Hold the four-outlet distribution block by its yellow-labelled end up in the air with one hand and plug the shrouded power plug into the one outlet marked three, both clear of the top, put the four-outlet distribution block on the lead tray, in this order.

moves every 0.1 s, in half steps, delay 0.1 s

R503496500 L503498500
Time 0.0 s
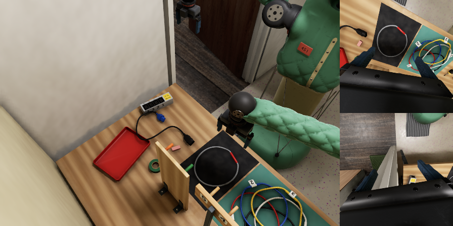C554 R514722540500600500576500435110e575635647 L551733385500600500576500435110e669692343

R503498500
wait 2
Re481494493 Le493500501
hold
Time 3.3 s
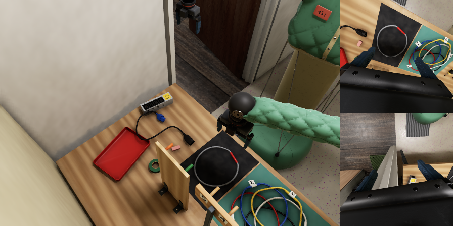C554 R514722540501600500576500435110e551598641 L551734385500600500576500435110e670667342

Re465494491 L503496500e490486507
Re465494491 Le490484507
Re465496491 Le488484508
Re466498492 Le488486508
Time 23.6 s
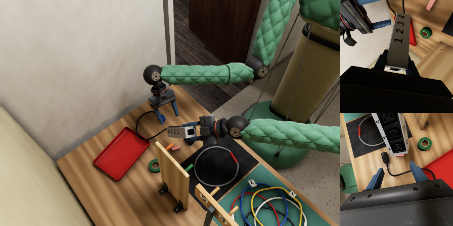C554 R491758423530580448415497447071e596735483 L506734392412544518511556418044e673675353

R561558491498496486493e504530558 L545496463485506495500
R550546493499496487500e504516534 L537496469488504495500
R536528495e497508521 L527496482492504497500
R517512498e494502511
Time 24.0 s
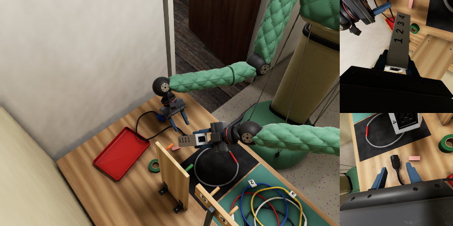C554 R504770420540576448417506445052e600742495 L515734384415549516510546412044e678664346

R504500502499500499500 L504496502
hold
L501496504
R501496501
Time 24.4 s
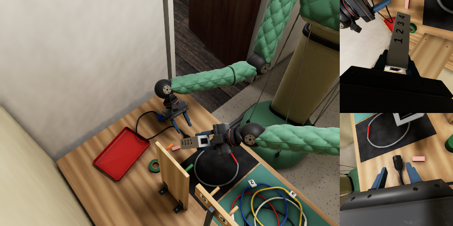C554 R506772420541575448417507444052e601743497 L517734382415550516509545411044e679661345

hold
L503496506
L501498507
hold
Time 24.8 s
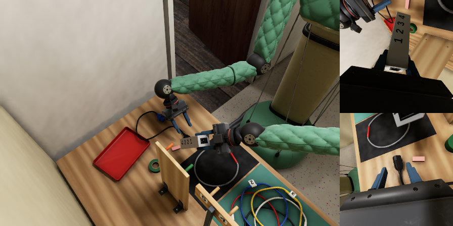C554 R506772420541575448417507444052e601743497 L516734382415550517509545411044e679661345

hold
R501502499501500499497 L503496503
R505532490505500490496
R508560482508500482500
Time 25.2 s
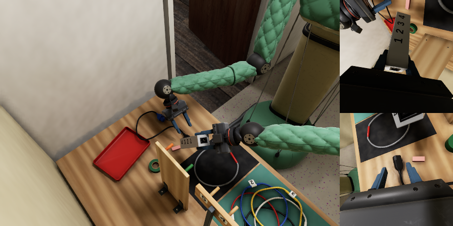C554 R506773420541575449417507444052e601743497 L516734383415550517509545411044e678662345

R514558480509500484497
R518538481508500491500
R516520488503500497497
R510506496
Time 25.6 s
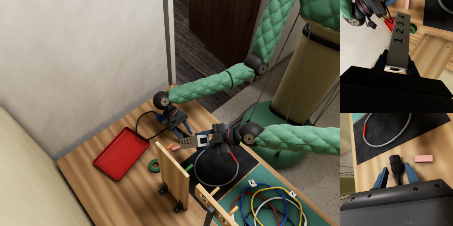C554 R509785416550573453419520445045e597741494 L516734383415550517509545411044e678662345

R504498502
hold
R501498501500500500497
R500498500500500500496
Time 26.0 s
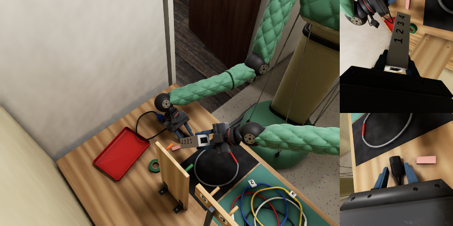C554 R510786415550573453419520445042e598741494 L517734383415550516509545411044e679662345

R500496500500500500497
R501496501
R501496501500500500497
hold
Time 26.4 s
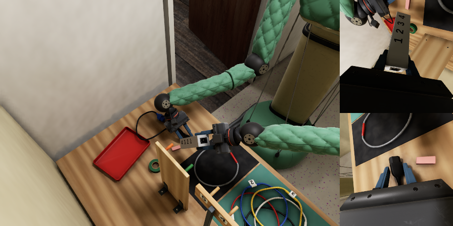C554 R510786415550573453419520445036e598741494 L516734383415550517509545411044e679662345

R501496501500500500497
hold
R501498501499500501500
R503502503495500507500
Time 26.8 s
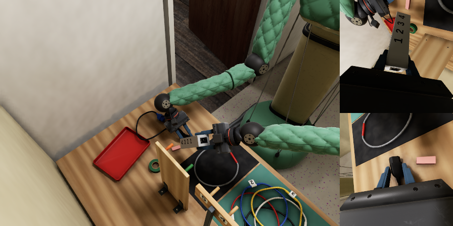C554 R510786415550573454419521445032e598741494 L516734383415550517509545411044e679662345

R505506503491502514500
R507508505489502515500
R508508503489502515497
R505506503491500514496
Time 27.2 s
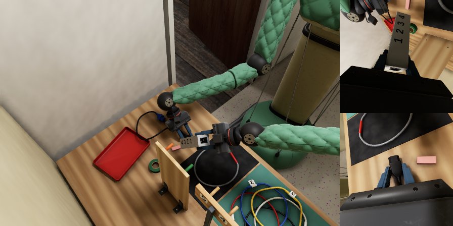C554 R510787415544574449417511445031e602743496 L516734383415550517509545411044e679662345

R505506503494500511508
R503506503495502507500
R503506503498500504500
R503504503500500503500
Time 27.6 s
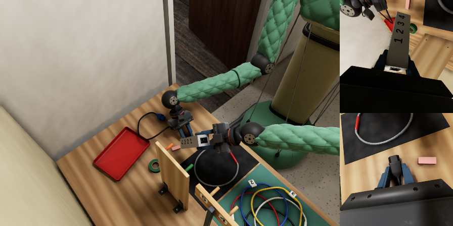C554 R511788415537574444416501445030e607744498 L516734383415550517509545411044e678661345

L501496504
hold
R501502501500500500508
hold
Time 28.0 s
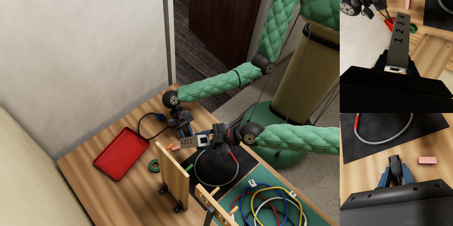C554 R511788415537574444416500445030e607744499 L516734383415550517509545411044e678662345

hold
R501476501501500501490 L501492510494500500500
R503446503 L502486517488502495500
R507418510500506503500e498502510 L503480527482502492500
R513406523500512506500e501512534 L503476530478502490500
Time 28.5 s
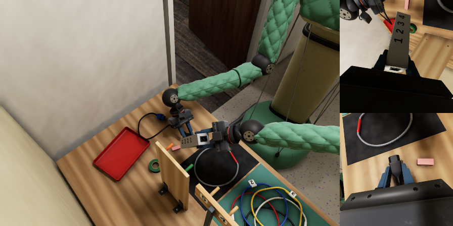C554 R511783415536575444416500445029e608744498 L516733384416552515509541409044e678661345

R519404536500516506500e507520553 L502476533478504490500
R523408541500520508500e522516542 L501476531478504490500
R519410536499526511500e525514537 L500476533478502490500
R514414525499530511500e519512534 L501478531478502487500
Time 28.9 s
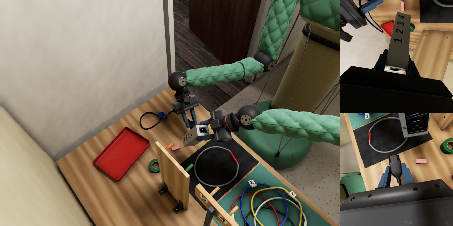C554 R515763422525577441410495456029e613749508 L516728390420560507510524403044e673654345

R502428514499532511500e516506515 L501478526478504487500
R494438503499534511500e512502508 L500476527478504490500
R485452492498534513500e501502510 L502480523482502492500
R482464483498532513500e502500496 L502484520486502494500
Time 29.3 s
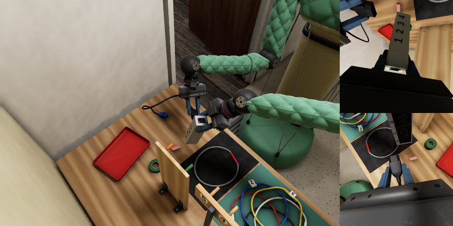C554 R516748425503578438403487479029e619750514 L516724396426567497509506401044e665645346

R489476472498522510500e500496479 L502488511492502497500
R498484462500512506500e484496488 L503492506497500500500
R500492467e470498503
R503496479e470498505
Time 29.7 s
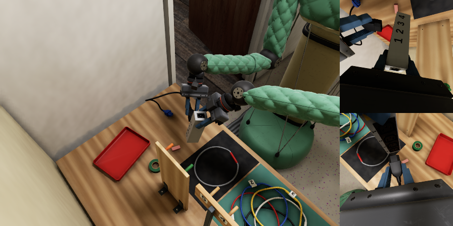C554 R513742419487577438402480496029e619751513 L516722399428569493508499400044e661641347

R503498492e480498502
L503496503
hold
hold
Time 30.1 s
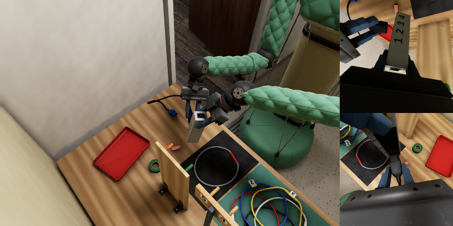C554 R513742416487577438402480496029e617751515 L516722399428569493508499400044e661641347

R503496500
hold
hold
hold
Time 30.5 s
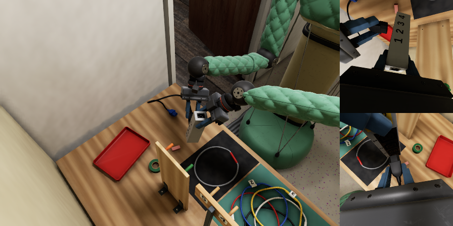C554 R513742416487577438402480496029e617751515 L516722399428569493508499400044e661642347

hold
hold
L503494500
hold
L503496500
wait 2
R499498493498500504500
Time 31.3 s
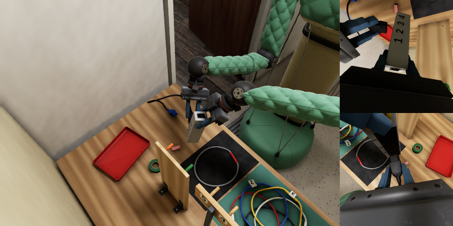C554 R513742416487577438402480496029e617751515 L516722398428569493508499400044e661641347

R498500486497498505500
R499500484
R502498485
R504496486
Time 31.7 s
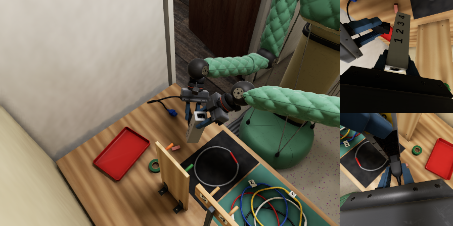C554 R512743413486576437403478496029e616750514 L516722398428569493508499400044e661641347

R503496489
R503496489
R504496486
R502496490 L503496503503502500500
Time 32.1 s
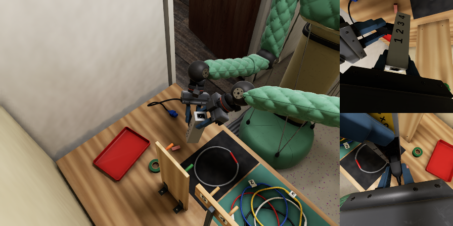C554 R513743410486576437403478496029e616750513 L516722398428569493509498400044e661641347

hold
L503496506
hold
hold
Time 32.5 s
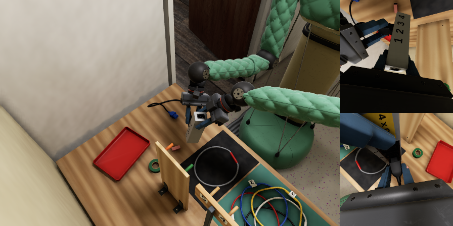C554 R513743409486576437403478496029e616750512 L516722398428569493508499400044e661641347

R502500493497496500500 L504496510508502500500
R501502486 L504496513514504501500
R504502486497506500500e499498487 L502496517515506502500
R506502486496514501500e498502504 L502494520515506502500
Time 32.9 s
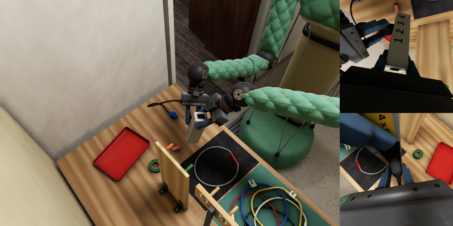C554 R513743408487576436403478494029e615750511 L516723398428569495508501400044e662642347

R505502488499500501500e459502526 L504492523514506501500
R499500490501482501500e434498522 L504492523514506501500
R500502492500496500500e473496497
R505504490496516498500
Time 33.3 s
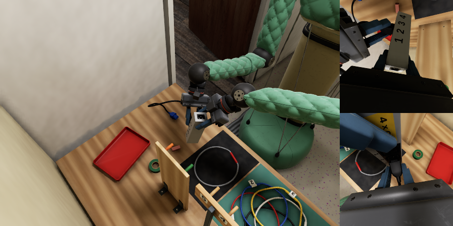C554 R513743408487575436403478493029e610750517 L516722398427569495508502400044e662642347

R505500488497502500500
R502500487501482501500
R502502487500496500500
R506502489497516500500 L503494521
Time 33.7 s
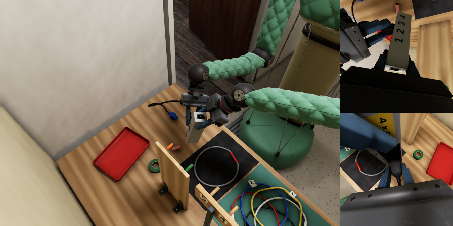C554 R513743407488575436403478493029e610750517 L516722398427569496508502400044e662642347

R505500490499504501500
R501500489501484501500 L506494522
R501502489500496500500
R503502489494516500500 L503494521
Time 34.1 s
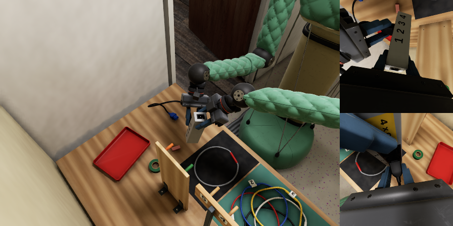C554 R513743407487576436403478493029e610750516 L516722398427569496508502400044e662642347

R505502488497504500500e496498490
R501500489501484501500
R502502490500496500500
R505502490496514501500
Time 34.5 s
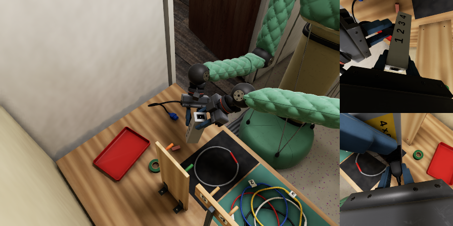C554 R513743407487575436403478494029e610750517 L516722398427568495508502400044e662642347

R505502488499502501500 L506494522
R501500489501482501500
R501502489500492500500
R505502490497510500500 L503496521
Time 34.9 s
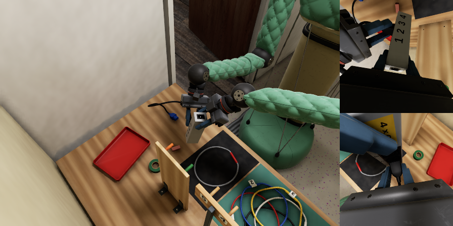C554 R513743406488576436403478493029e610750516 L516722398427568495508502400044e662643347

R505500493 L505494520510506499500
R504496496500500503500 L506492516506504500500
R503496503501498501500 L505494509499500499500
R503494506503500500500 L504496502493498498500
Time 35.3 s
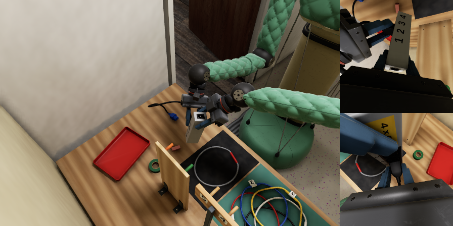C554 R513743407486575436403478496029e612751516 L516722398427569495508501400044e662642347

R501494507 L504496499493498498500
hold
R500496503 L503498497499500499500
R500496500 L504498499500500500500
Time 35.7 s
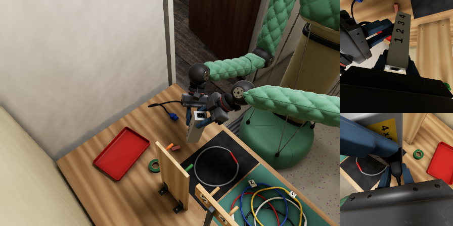C554 R513743407486576436402479496029e611750516 L516722399428569493508499400044e661642347

hold
hold
hold
hold
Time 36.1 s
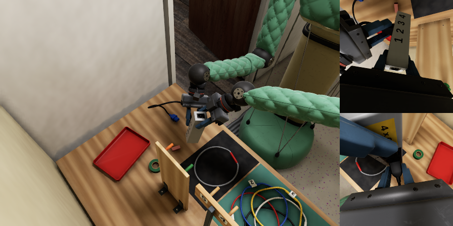C554 R513743407486576437402478496029e611750516 L516722398427569493508499400044e661642347

hold
hold
hold
R501496501499500501537
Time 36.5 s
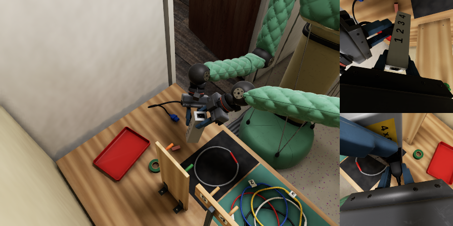C554 R513743407486576437402478496029e611750516 L516722398427569493508499400044e662642347

hold
hold
hold
hold
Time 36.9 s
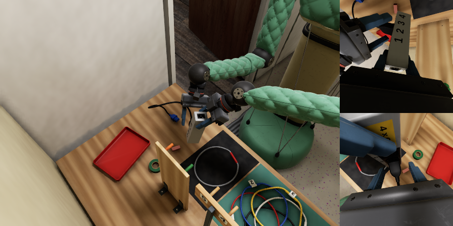C554 R513743407486576436403478496066e611750516 L516722398428569493508498400044e661641347

hold
R504492499499500499500 L501496501503500500500
R509482492497498497500 L503496500507502502500
R509476486496498498500 L503494497510502502500
R511476485496498498500 L503494497510502502500
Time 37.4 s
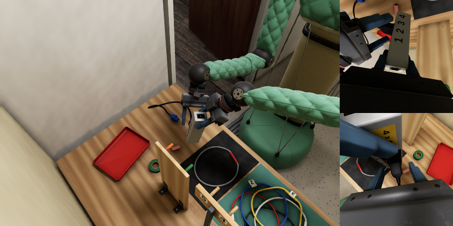C554 R514741406487575435402479495066e611750515 L516723398428569495508501400044e662641347

R511476485496496498500e484494485 L503494497510502502500
R509476484496496498500 L504496499510502502500
R509476484495496497500 L503496497511502501500
R509478484495498497500 L501496499511502501500
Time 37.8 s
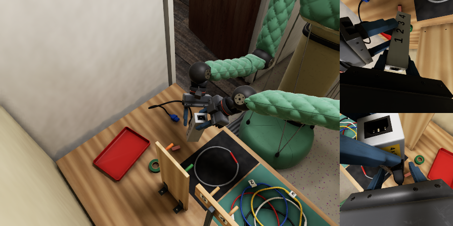C554 R515737402489573433402480494066e610749512 L516722397428569501506508401044e664641346

R508482488496498498500 L501494499507500502500
hold
hold
hold
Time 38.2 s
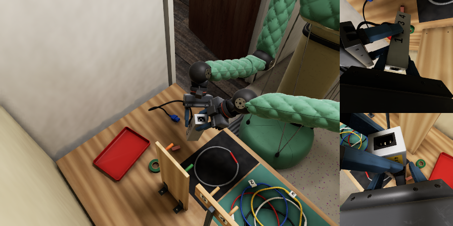C554 R516734399491571431402481493066e610749510 L516722396428569505506513401044e664641345

R501496501500500500460
R501496501500500500460
R501498501500500500460
R501498501500500500490
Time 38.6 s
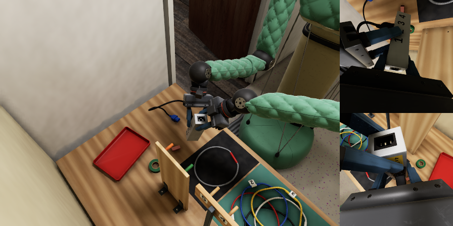C554 R517734400492572431402481493050e610749510 L516722397427569505506513401044e664641345

R501496501500500500490
R501496501500500500490
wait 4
L503498503501500499512
hold
